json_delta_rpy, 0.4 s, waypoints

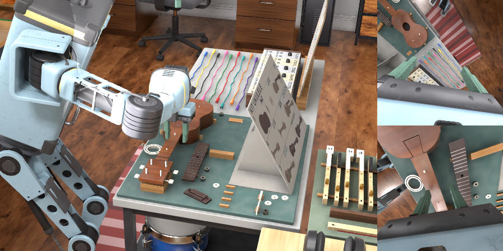R 404 -127 894, 0 0 -100, 96 -29 0, 47. L 365 283 1210, 0 0 -100, -42 91 0, 110. Base. Camera 494 -1782 1878, -3 87 -49, 100 4 1

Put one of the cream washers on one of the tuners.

{"right": {"position": {"x": 107.1, "y": -122.9, "z": -11.8}, "rotation": {"roll": 0.0, "pitch": 0.1, "yaw": -27.0}}, "left": {"position": {"x": 0.4, "y": -0.9, "z": 0.0}, "rotation": {"roll": 0.1, "pitch": 0.0, "yaw": 0.0}}, "base": {"forward": -0.1, "left": 0.1, "turn_left": 0.0}}
